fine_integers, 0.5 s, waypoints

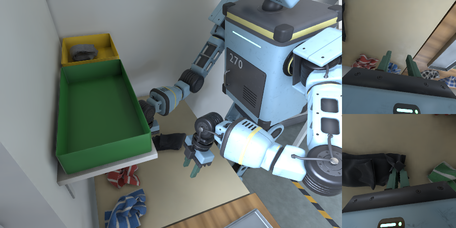R 522 -36 796, 0 1 -100, 100 -1 0, 7. L 434 237 909, 25 2 -97, -9 100 0, 41. Base. Camera 669 622 1553, -29 -71 -65, -93 36 1
52170,-3551,79593,-22308,-22026,-25,740,43393,23662,90935,-1284,28841,130,4112,0,0,0

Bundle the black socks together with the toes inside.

51710,-3670,79805,-22374,-22086,-251,695,43426,23654,90942,-1283,28841,129,4112,-2,5,0
